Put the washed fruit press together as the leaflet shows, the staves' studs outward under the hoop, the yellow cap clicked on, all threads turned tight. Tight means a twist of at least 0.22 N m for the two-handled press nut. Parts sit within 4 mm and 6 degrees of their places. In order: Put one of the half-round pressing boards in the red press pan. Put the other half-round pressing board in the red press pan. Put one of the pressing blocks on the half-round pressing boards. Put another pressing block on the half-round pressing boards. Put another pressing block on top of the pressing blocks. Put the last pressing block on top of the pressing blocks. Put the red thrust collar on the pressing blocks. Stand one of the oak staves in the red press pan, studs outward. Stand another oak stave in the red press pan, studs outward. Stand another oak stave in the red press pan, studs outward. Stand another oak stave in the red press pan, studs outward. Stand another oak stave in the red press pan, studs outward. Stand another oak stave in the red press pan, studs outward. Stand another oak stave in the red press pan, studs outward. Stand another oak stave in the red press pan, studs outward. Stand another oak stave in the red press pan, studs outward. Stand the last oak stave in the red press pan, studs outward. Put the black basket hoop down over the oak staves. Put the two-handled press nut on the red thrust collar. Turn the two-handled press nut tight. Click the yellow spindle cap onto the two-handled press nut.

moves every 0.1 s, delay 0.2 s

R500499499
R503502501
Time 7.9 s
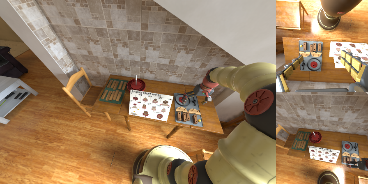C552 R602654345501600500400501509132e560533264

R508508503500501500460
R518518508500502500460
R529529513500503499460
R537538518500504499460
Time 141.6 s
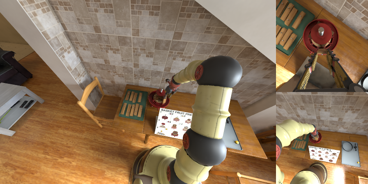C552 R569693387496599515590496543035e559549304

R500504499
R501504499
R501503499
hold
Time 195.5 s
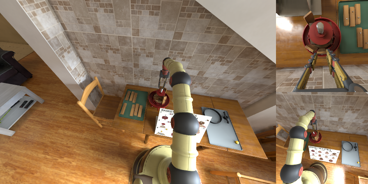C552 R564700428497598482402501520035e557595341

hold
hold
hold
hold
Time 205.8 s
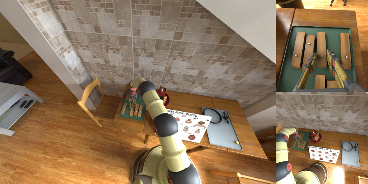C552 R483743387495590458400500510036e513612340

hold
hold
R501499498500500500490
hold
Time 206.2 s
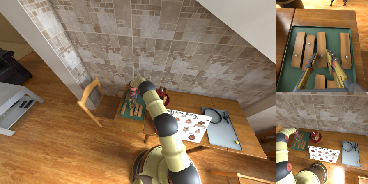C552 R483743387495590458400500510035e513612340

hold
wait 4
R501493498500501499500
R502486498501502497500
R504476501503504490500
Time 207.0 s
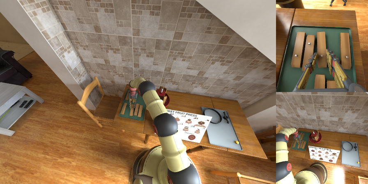C552 R483743387495590458400500510035e513612340

R508468502504507482500
R514465504508510474500
R520464507512513469500
R524461510517515467500
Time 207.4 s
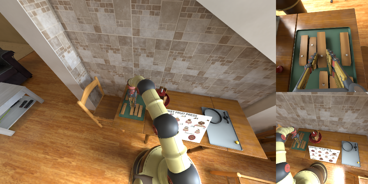C552 R485735387506592461402513517035e511605337

R528459512521516468500
R529457514525515470500
R530458514527515471500
R531462514529515473500
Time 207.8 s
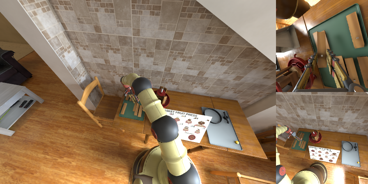C552 R495719392540589478423546545035e505595330

R533468513531515475500
R537475512533516477500
R541481511534516479500
R546489509532515481500
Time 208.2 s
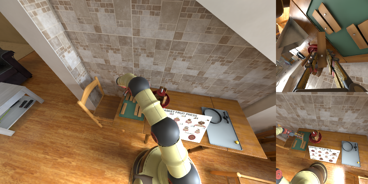C552 R508704398569572500456543579035e501589325

R546495507528513484500
R541499505519508489500
R534501503510504494500
R524501501
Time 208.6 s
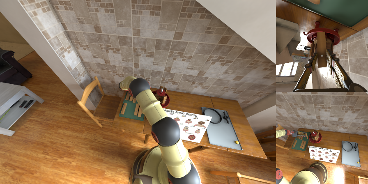C552 R526700403587548510484509598035e502594327

R515500499502500499500
R506498499
hold
hold
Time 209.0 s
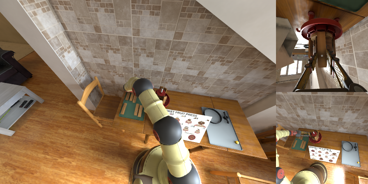C552 R537701404590543511488500599035e506596329

hold
hold
hold
Re496503508
hold
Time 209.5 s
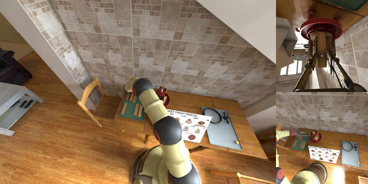C552 R537701404590542511488500599035e506596329

hold
hold
hold
hold
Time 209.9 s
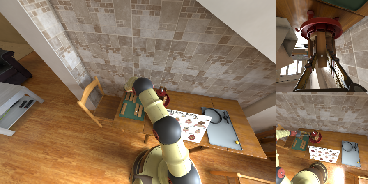C552 R537701404590542511488500599035e506595330

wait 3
R501500499
R501501498
R501502498
R501501499
R501501499
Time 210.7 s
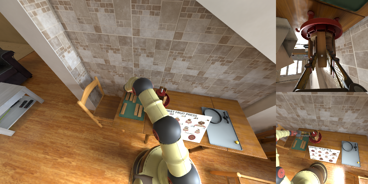C552 R537701404590542511488500599035e506595330

R501501499
R501503499
R501504499
R501503498
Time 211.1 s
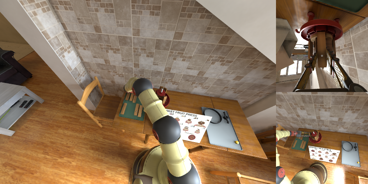C552 R537703404590542511488500599035e506596330

R501502498
hold
hold
hold
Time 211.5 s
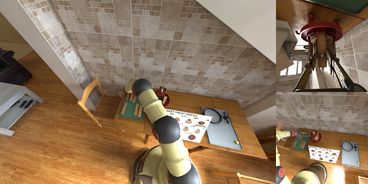C552 R537705404590543511488500599035e506598331

R502502499
R502506499
R501509499
R501508499500500500510
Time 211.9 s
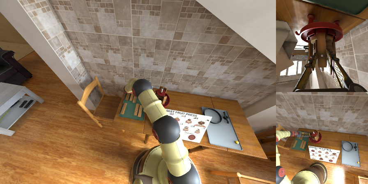C552 R537706404590543511488500599035e506598331

R501504499
hold
hold
hold
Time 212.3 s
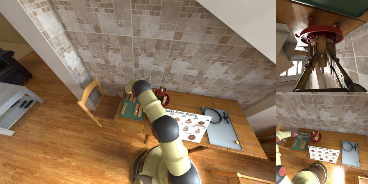C552 R537709404590543511488500599035e505601332

R501498499
hold
hold
hold
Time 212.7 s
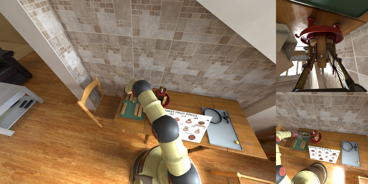C552 R537709404590543511488500599045e505601332

R501496499500500504500
R502493499499500511500
R503487498498500521500
R504484497497501529500
R504482498497501535500
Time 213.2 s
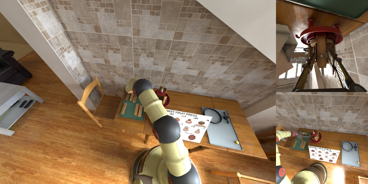C552 R537708404586549511488500599045e508596330

R504484499496501538500
R504487500496500537500
R503490501496500534500
R502494501497500525500
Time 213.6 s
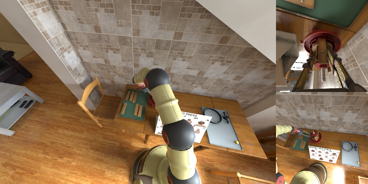C552 R538702404554584507488499599045e523573324

R502496501499500516500
R501497500499500508500
R501497499
hold
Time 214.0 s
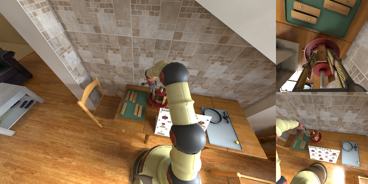C552 R538700404520598504488499599045e536565320

hold
hold
hold
hold
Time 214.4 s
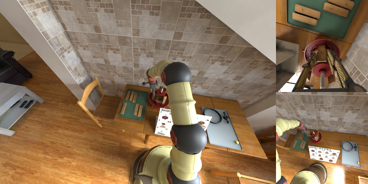C552 R539700404518598503488499599045e538565320

R501499498
hold
hold
hold
hold
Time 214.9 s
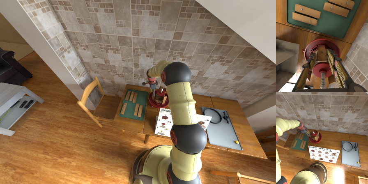C552 R539700404517598503488499599045e538565320

hold
hold
hold
R501498499500500501483
hold
R501498499
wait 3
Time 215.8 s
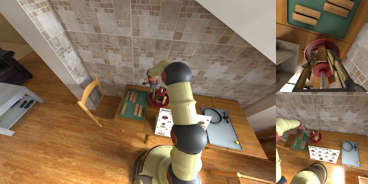C552 R539700404517599503488499599044e538565320

hold
hold
hold
R501498499500500500490
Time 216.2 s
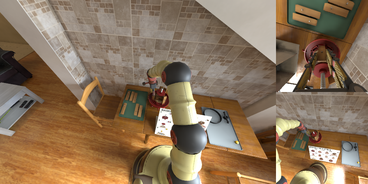C552 R539700404517599503488499599035e538565320

hold
R501495499
R501490499
R501483498
R501480498
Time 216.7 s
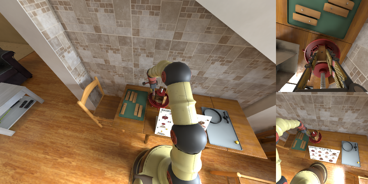C552 R539700404517599503488499599035e538565320

R501482498
R501487498
R500493495500495500500
R501496490500488500500
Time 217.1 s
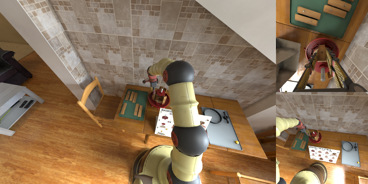C552 R539693404517599503488499599035e538562317

R503497481500478500500
R507496474500469500500
R513496470500463500500
R517497472500461500500
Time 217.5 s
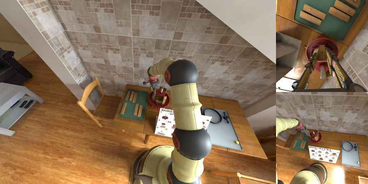C552 R539691400516599506470499595035e539557312

R522499477499462500500
R524500483499463500500
R525501488500466500500
R523501492500470500500
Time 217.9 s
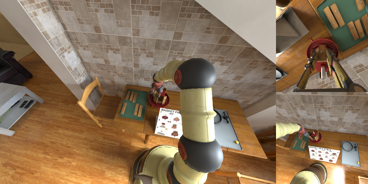C552 R546691389511598515423499564035e544550303

R517499496500479499500
R511499498500487499500
R505499498
R502499498500498500500
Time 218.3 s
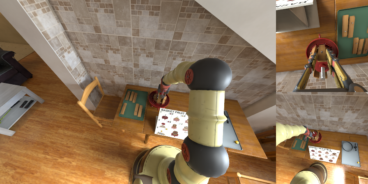C552 R555692386504598518403499526035e550548300

hold
R501498499
hold
hold
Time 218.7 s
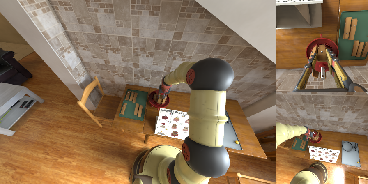C552 R556692386503598518402500520035e551548300

hold
R500498500
hold
R501498499
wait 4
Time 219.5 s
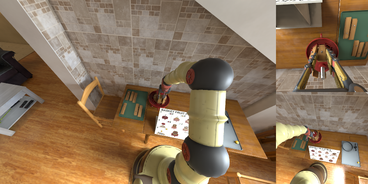C552 R556692386503598518402500520035e550548300

hold
R501499499
R501500499
R501501499
R501501499
R501501499
R501501499
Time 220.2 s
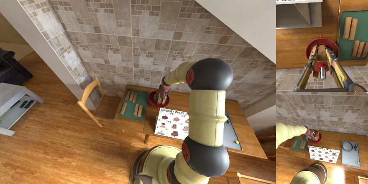C552 R556693386503598518402500520035e551548301

R501503498
R501504498
R501504499
R501502499
